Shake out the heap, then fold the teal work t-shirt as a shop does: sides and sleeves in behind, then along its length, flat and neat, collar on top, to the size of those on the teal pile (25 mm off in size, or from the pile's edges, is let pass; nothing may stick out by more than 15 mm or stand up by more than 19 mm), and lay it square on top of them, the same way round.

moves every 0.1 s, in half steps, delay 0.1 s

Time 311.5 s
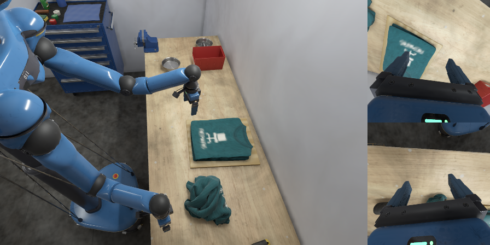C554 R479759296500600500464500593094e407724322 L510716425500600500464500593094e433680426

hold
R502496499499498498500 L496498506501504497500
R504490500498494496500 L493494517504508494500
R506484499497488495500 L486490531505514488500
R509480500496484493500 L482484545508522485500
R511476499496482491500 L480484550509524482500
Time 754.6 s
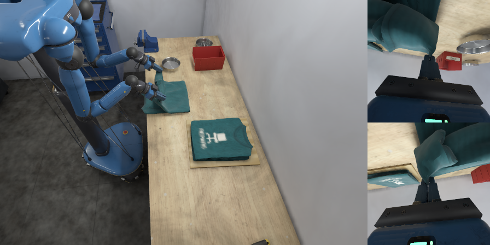C554 R474744467575566510486500599007e363736427 L464744533575565510486500599002e348736544

R545450505503500488500 L546450507503500488500
R546452507501500488500 L546452507500500487500
R547454506500500487500 L548454508502500486500
R550456507502500486500 L548456508502500486500
R550456507504500485500 L550456507502500486500
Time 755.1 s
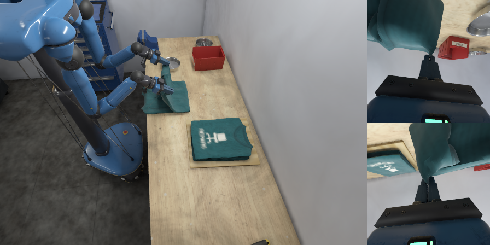C554 R487731469582555511486500599007e374737433 L478731535583555511486500599002e359737541

R550458507503500483500 L553458508501500484500
R553460508501500484500 L553460508503500483500
R555462509502500486500 L553460508504500485500
R554462507502500486500 L553464508502500486500
R545470505501500488500 L546472507501500488500
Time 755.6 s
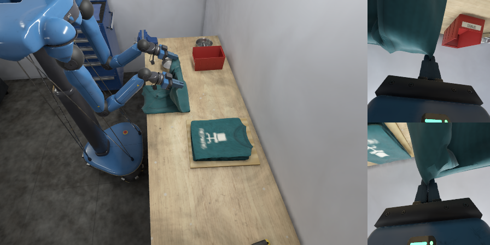C554 R502720471589543513486500599007e385737438 L492719537590543512486500599002e371737539

R531480505502500490500 L532480507502500490500
R514490502 L515488504
R502496499
hold
hold
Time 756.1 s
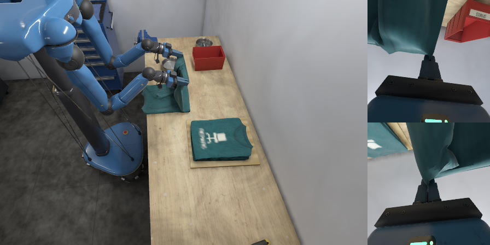C554 R507716472592538513486500599007e390736440 L498716538592538513486500599002e377736539

R500500500
hold
hold
R502500499 L499500498
R500500500 L499500498
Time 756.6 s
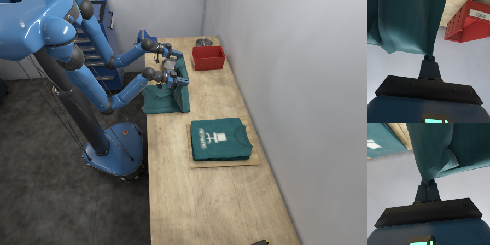C554 R508716472592538513486500599007e390736440 L498716538592538513486500599002e377736539

hold
hold
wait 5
B504500500
B511500500
B520500500
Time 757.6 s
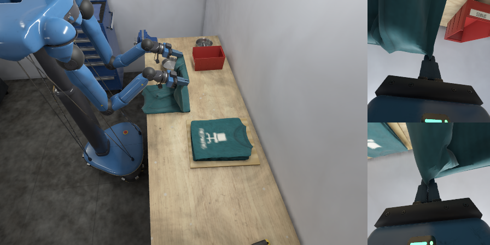C554 R508716472592538513486500599007e391736440 L499716538592537513486500599002e377736539

B526500500
B530500501
B531500501
B529500500
B524500500
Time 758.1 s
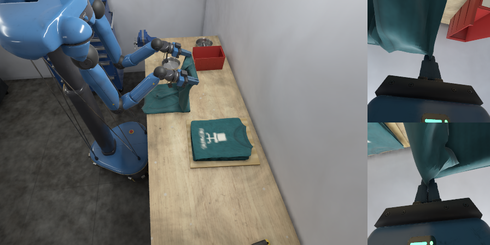C554 R524717475592538513486500599007e405736442 L515717540592538513486500599002e391736541

B518500500
B511500500
hold
hold
hold
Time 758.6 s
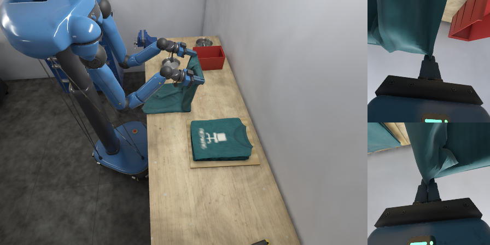C554 R531717476592538513486500599007e413736443 L522716541592538513486500599002e400736542

hold
hold
hold
hold
hold
